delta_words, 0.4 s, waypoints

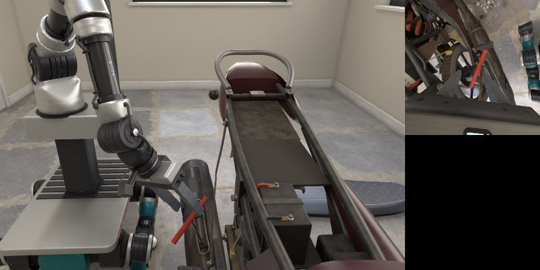R -39 514 645, 48 85 21, -76 29 57, 68. Camera 1145, 0 43 90, 100 0 0

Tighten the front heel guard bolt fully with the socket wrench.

R right 6 down 11 away 7 tipaway 4 cw 1 tipleft 19 close 1
